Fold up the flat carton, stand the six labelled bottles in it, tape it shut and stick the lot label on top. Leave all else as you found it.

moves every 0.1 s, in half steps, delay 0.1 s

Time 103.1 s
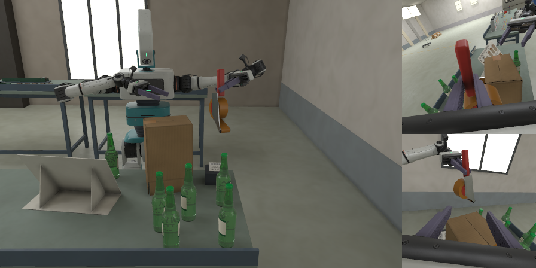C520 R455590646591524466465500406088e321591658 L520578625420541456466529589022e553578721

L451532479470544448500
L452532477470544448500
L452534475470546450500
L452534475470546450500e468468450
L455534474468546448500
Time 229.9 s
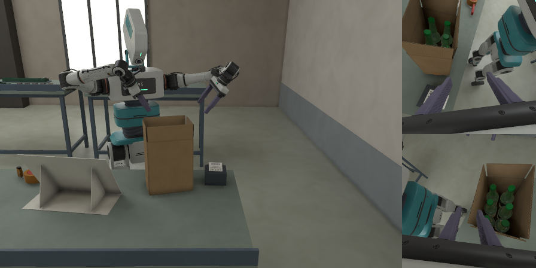C520 R433604640537581545535533412038e339569633 L502611669442581509465465587088e532575735

B501500462
L502500501 B500501472
B500500483
R504500501 L503500503 B500500493
hold
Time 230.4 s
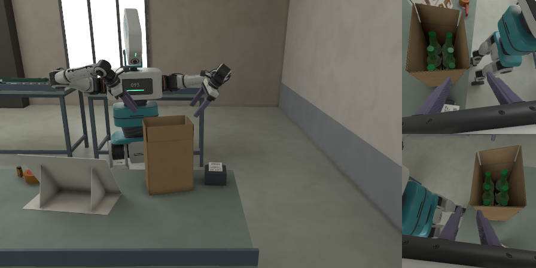C520 R419604636542581540523533409038e325569641 L492611655444581516476465591088e530575717

hold
hold
hold
hold
Re501514496
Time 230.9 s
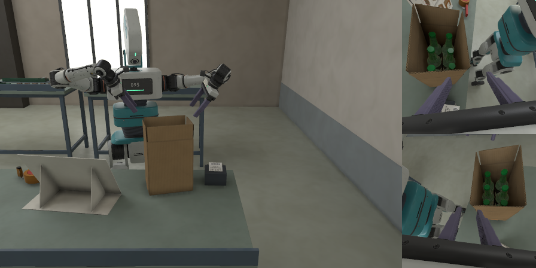C520 R419604636542581540523533409038e325569641 L492611655444581516476466591088e530575717

Re505528491
Re508532490
Re507528492
hold
hold
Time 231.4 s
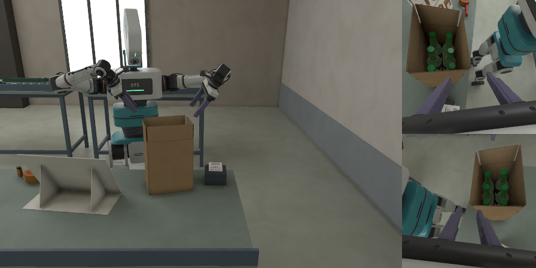C520 R419604636542581540523533409038e327575639 L492611655444581516476466591088e530576717

hold
R503522497502498501540
R508546496501496503540 L498504499500498500500
R521560501501496503540 L487524495
R534558506502498501540 L470542489502498501500
